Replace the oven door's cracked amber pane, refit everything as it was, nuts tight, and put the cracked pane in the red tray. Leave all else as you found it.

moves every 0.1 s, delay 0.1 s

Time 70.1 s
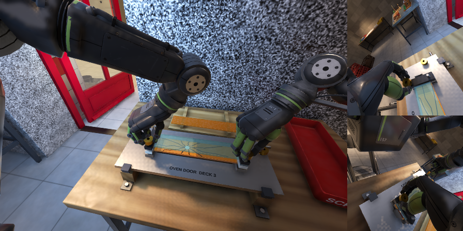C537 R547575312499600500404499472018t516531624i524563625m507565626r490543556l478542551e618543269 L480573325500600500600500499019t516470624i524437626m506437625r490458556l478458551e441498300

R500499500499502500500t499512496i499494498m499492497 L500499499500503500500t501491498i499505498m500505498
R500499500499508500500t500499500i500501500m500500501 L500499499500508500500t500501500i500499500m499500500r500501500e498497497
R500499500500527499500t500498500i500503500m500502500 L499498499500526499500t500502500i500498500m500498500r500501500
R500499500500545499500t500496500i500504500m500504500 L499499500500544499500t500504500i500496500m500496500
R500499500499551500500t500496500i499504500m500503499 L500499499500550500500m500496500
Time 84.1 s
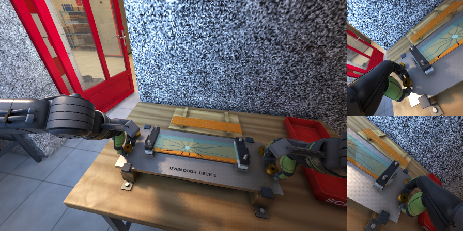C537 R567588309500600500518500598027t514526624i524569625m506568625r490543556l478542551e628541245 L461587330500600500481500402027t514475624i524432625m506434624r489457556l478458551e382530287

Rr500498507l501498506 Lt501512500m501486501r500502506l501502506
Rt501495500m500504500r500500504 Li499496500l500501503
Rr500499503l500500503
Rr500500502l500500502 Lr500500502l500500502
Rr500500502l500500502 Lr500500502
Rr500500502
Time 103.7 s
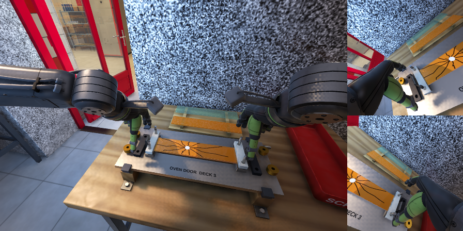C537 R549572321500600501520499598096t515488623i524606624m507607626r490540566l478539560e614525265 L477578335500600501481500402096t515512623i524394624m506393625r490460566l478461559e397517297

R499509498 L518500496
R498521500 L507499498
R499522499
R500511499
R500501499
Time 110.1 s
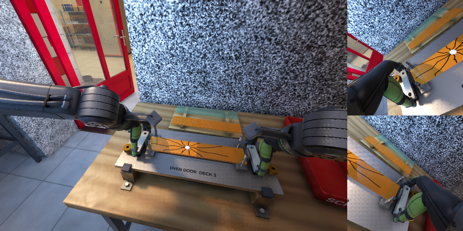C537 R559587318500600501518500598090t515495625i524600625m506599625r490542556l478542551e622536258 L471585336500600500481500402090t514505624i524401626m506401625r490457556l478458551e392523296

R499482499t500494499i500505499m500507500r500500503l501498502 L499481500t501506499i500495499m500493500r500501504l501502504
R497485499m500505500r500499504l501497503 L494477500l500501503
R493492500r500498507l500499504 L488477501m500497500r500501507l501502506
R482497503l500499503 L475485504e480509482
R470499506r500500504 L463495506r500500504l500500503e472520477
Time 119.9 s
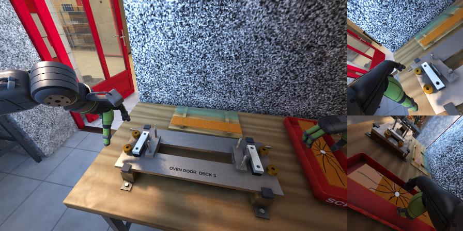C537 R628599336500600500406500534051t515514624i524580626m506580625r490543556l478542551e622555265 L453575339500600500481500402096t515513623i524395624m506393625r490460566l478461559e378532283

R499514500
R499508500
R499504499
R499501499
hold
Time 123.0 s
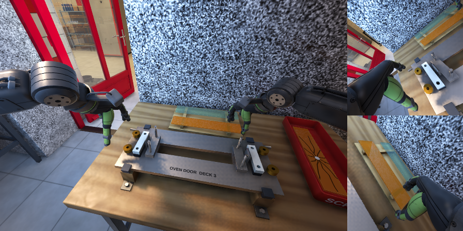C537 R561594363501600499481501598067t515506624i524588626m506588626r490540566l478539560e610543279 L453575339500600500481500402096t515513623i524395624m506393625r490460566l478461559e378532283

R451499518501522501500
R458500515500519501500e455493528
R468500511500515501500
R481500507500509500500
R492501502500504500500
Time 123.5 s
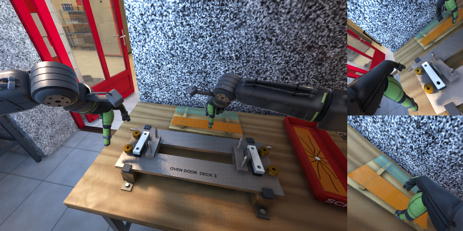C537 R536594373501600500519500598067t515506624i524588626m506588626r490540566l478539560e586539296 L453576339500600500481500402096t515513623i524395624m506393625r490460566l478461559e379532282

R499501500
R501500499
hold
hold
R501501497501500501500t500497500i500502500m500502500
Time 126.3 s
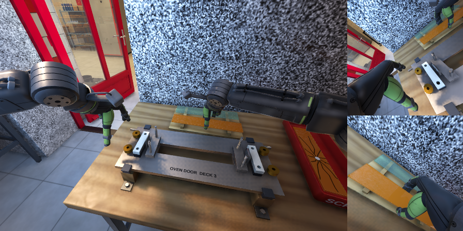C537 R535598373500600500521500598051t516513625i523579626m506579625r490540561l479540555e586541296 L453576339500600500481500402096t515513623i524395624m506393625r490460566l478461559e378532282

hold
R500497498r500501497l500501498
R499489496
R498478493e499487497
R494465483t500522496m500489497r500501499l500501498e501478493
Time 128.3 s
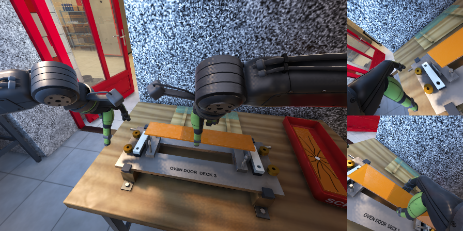C537 R516571327500600500520500598051t515513624i523579626m506579625r490543556l478542551e586518287 L453575339500600500481500402096t515513623i524395624m506393625r490460566l478461559e379532283

R501505498515498497500
R500505497518499497500
R500504496516500497500
R500503496510500498500e493495500
R501503497503500500500e497498500
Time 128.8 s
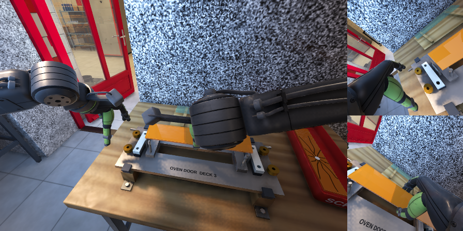C537 R516573327505597523518476595051t515513624i523579626m506579625r490543556l478542551e584516287 L453575339500600500481500402096t515513623i524395624m506393625r490460566l478461559e379532283

R501502498495500501500e502501500
R501501499490500502500
R501501501487500503500
R501501502486500503500
R501501501488500502500
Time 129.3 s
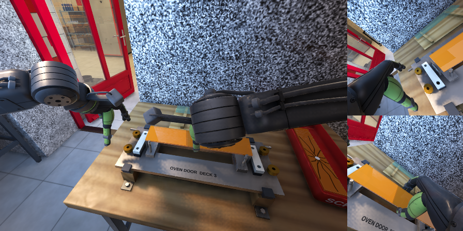C537 R516576327502599511518489598051t515513624i523579626m506579625r490543556l478542551e586518287 L453575339500600500481500402096t515513623i524395624m506393625r490460566l478461559e379532283

R501501501491500502500
hold
hold
hold
hold
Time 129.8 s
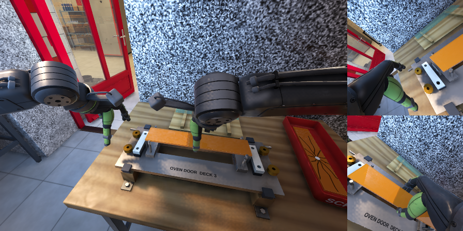C537 R516577327500600500518500598051t515513624i523579626m506579625r490543556l478542551e587520288 L453575339500600500481500402096t515513623i524395624m506393625r490460566l478461559e379532283

hold
R502499499
hold
hold
hold
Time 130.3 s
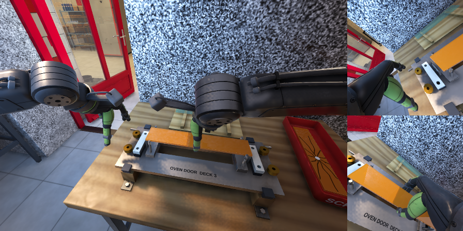C537 R516577327500600500518500598051t515513624i523579626m506579625r490543556l478542551e587520288 L453575339500600500481500402096t515513623i524395624m506393625r490460566l478461559e379532283

R501505499
R501512499
R501517499
R501518499
R500514498e498504503
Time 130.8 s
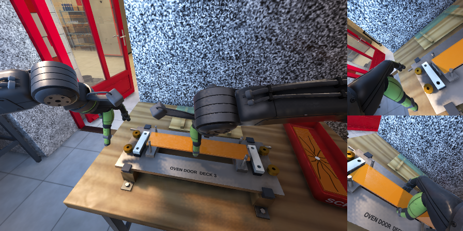C537 R516584327500600500518500598051t515513624i523579626m506579625r490543556l478542551e587524290 L453575339500600500481500402096t515513623i524395624m506393625r490460566l478461559e379532283

R500508498
R501503499
R501501499
hold
R501499499
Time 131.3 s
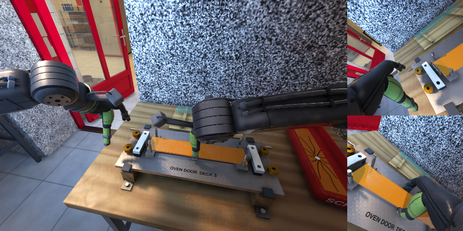C537 R516587327500600501518499598051t515513624i523579626m506579625r490543556l478542551e586524291 L453575339500600500481500402096t515513623i524395624m506393625r490460566l478461559e379532283

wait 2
R501500499t500511499i500495499m500494499
Rt500499500i500499500m500499500
Rt500498500i500502500m500502500
R501497499t500496500i500505500m500504500
R501489499t500491500i500511500m500511500r500499502l500499501
R503479498t500479499i500521499m500522499r501497503l501498505
R510467497t500479498i500519499m500523500r500498506l500499504
R520461495t500486498r500499504l501498504
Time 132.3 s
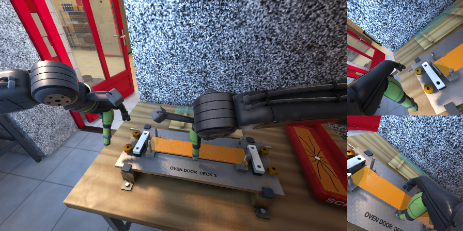C537 R517581327500600500518500598084t515496625i523596626m506595625r490541558l478540553e589521288 L453575339500600500481500402096t515513623i524395624m506393625r490460566l478461559e379532283

R534472492i500507499l501499504e530491475
R545488489r500500502l501499504
R552497489r500500502
R554499489r500500502 L502500499
R552499489r500500502l500500501 L508501498
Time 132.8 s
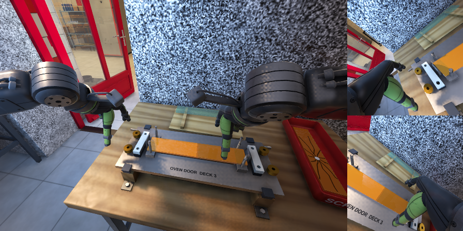C537 R536572323499600501518500598096t515488623i524606624m506606625r490540563l479539558e605522275 L453576339500600500481500402096t515513623i524395624m506393625r490460566l478461559e379532283

R548499489500501499500r500500502e533515461 L516504496
R538500491r500500502 L530506494
R525500494 L539508492500501500500e528475524
R513505498 L535507493e527478521
R504511500 L525506495e521486515
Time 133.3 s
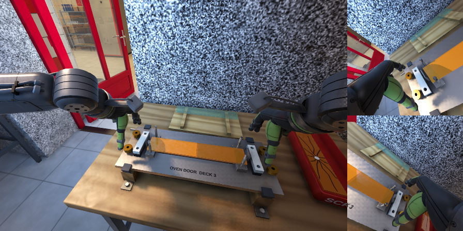C537 R558572318500600501519499598096t515488623i524606624m506606625r490540566l478539559e621530257 L465578337500600500480500402096t515513623i524395624m506393625r490460566l478461559e386525291

R500520500 L512503498
R499525499 L503500499
R499517499
R499505499
hold
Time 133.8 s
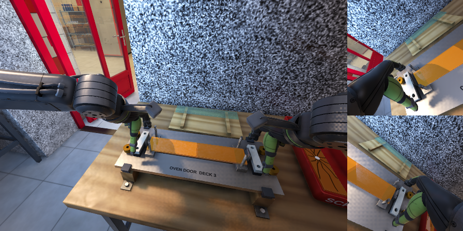C537 R559581318500600500519500598096t515488623i523606624m506606625r490540566l478539559e622535257 L472580336500600500480500402096t515513623i524395624m506393625r490460566l478461559e392521295

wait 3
L499499499
R499499500
hold
L499499500
hold
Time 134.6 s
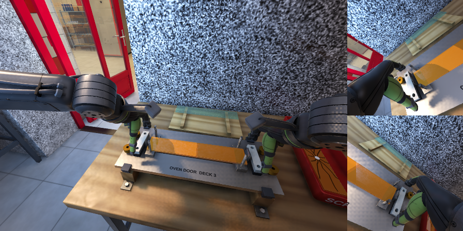C537 R559581318500600500519500598096t515488623i524606624m506606625r490540566l478539559e622534258 L472580336500600500480500402096t515513623i524395624m506393625r490460566l478461559e392521294

hold
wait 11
R500505499 L500505499
R500511499500499500500 L500511498
R500511499 L500511498
R500507499 L500507499
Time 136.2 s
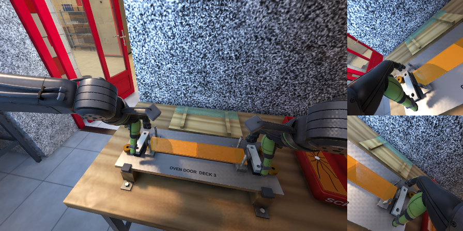C537 R559584318500600500519500598096t515488623i524606624m506606625r490540566l478539559e622536258 L471582336500600500480500402096t515513623i524395624m506393625r490460566l478461559e392522295

R500504499 L500504499
R499502499 L500502499
hold
hold
hold
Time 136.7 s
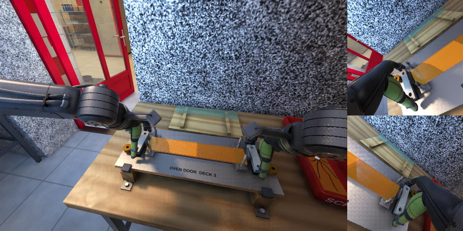C537 R559586318500600500518500598096t515488623i524606624m506606625r490540566l478539559e622537258 L471585336500600500480500402096t515513623i524395624m506393625r490460566l478461559e392523296

Rt500511502i500492502m500494500 Lt500495502i500505501m500506500
Ri500485502m500488500 Lt500488502i500512501m500512500
Ri500487501 Lt500489501i500512500m500512500
Rt500502501i500501500m500501500 Lt500496500i500502500m500505500
R500499499t501514502i500501501m500501500r500500499l500500499 Lt500494502i500500501m500501500
Rt501523503i499495502m500496501r500500497l501500497 Lt500485503i500505502m500505500r500500498l501500498
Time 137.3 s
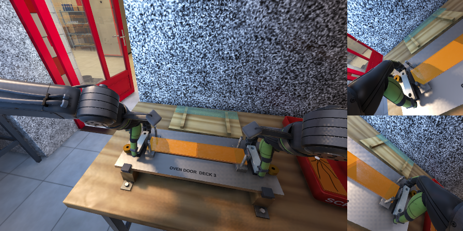C537 R559586318500600500518500598090t515495625i524600626m506600625r490540566l478539559e622537258 L471585336500600500480500402090t515507624i524402625m506402625r490460566l478461559e392523296

Rt501526501i499488502m500489500 Lt500476503i499511502m500510500r500500497
Rt501522501i499485502m500488500r500500497l501501497 Lt501475502i499513502m500512500l501499497
Rr500500497l501501497 Lr500500497
Rt501522501 Li499513502m500513500r500500497l501500498
Rt501523501i499488502r500500497l500500498 Ll500500498
Rr500501497l500500498 Lr500500497l500500498
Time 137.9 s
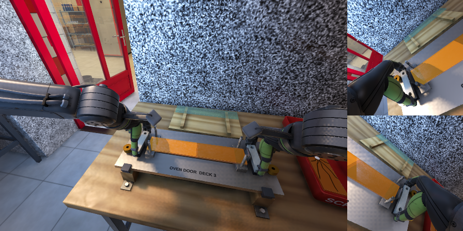C537 R559586318500600500518500598087t515497625i524599626m506599625r490540561l479540555e622537258 L471585336500600500480500402087t515504625i524402626m506402625r490460562l479460556e392523296

R500498499 L500498499
R500492499 L500492499r500499497l500499498
R500483499r500501498l500501499e498490497 L500483500
R499470499 L501470500
R497462499 L504463498t500477502r500499498l500499498e504484492
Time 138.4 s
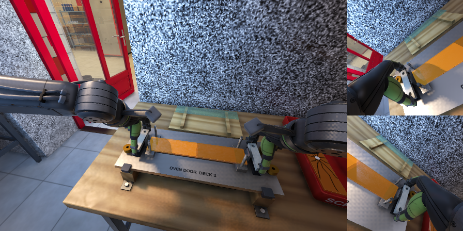C537 R559582318500600500518500598087t515497625i523599626m506599625r490542557l479540552e622533257 L472580336500600500480500402087t515504625i524402626m506402625r490459558l478459553e392521294

R488470501r499501499l500501499 L514471496e514480499
R479484503 L524484496
R477496504 L522495497500499500500r500499499
R480500504500501500500 L515501497
R488500502 L507501498
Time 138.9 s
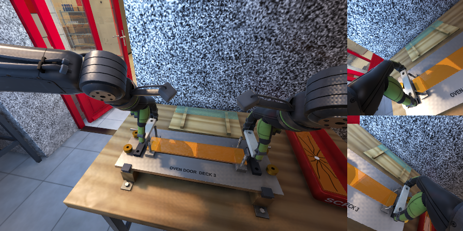C537 R550572319500600500519500598087t515498625i523599626m506599625r490542556l478542551e615526265 L480570334500600500481500402087t515504625i524402626m506402625r490458556l478458551e400513296

hold
R500499498
hold
L500499499
hold
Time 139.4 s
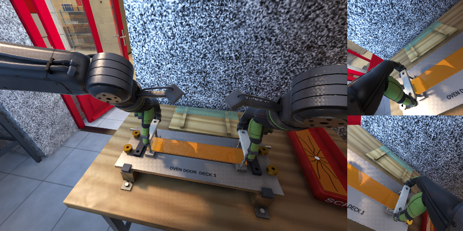C537 R548572320500600500519500598087t515498625i523599626m506599625r490542556l478542551e614526266 L482571334500600500481500402087t515504625i524402626m506402625r490457556l478458551e401513297

hold
R500500499 L500500499
R500501499 L500501499
R500503499 L500503499
R499505499 L500505499
R499505499 L499506499
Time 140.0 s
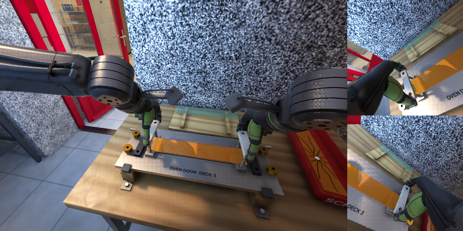C537 R548574320500600500519500598087t515498625i523599626m506599625r490542556l478542551e614527266 L482572334500600500481500402087t515504625i524402626m506402625r490457556l478458551e401513297

R500504499 L499505499
R500502499t500522501i500487502
hold
hold
L499501499
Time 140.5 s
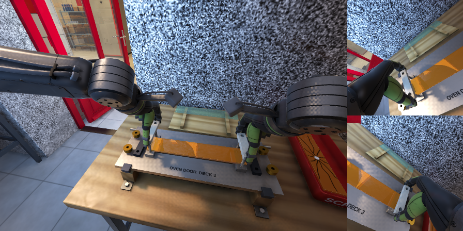C537 R548575320500600500519500598087t515497625i524599626m506599625r490542556l478542551e615528267 L482573335500600500481501402088t515505625i523402626m506402625r490457556l478458551e401514298

L499499499
L500497499
L500495499
L500495499
hold
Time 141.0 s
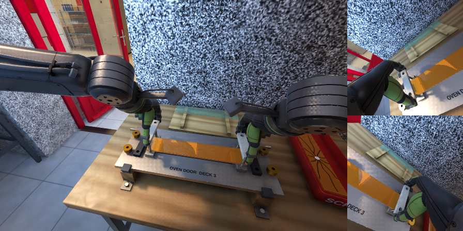C537 R548575320500600500519500598087t515497625i524599626m506599625r490542556l478542551e615528266 L482571334500600500481500402087t515504625i523402626m506402625r490457556l478458551e401513297

hold
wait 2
L500500499501499500500
L500502499
L500503498
L499504499
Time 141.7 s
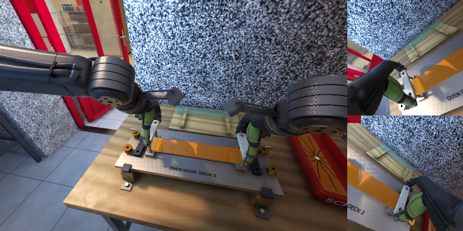C537 R548575320500600500519500598087t515497625i524599626m506599625r490542556l478542551e615528266 L482572334500600501482501402087t515504625i523402626m506402625r490457556l478458551e401513297

L499504499t502477502m499512500
L499504499
hold
hold
L499501499
L499498499
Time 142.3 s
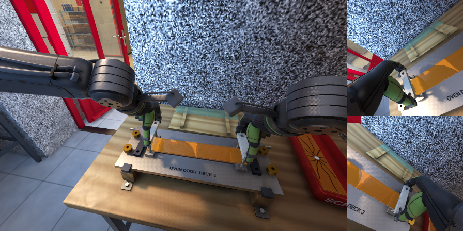C537 R548575320500600500519500598087t515497625i524599626m506599625r490542556l478542551e615528266 L482573335500600501481501402087t515504625i523402626m506402625r490457556l478458551e401514298

Rt502522501i499487502 L499496499e501496497
L500494499500500500500
hold
hold
Lt499477502
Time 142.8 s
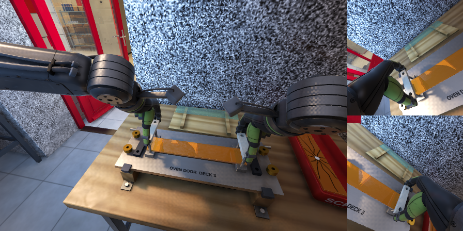C537 R548575320500600500519500598087t515497625i524599626m506599625r490542556l478542551e615528266 L482571334500600500482500402087t516505625i523402626m506402625r490457556l478458551e401513297

hold
hold
L499499499500501500500
L499500498500502500500
L500502498
L500503499
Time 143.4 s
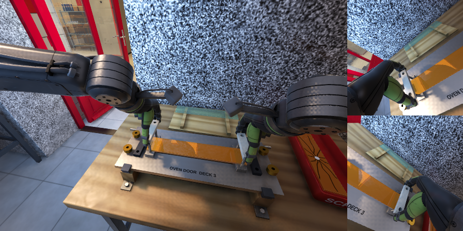C537 R548575320500600500519500598087t515497625i524599626m506599625r490542556l478542551e615528266 L481571334500600500480500402087t515505625i523402626m506402625r490457556l478458551e401513297

L500504499
L500505499
hold
hold
hold
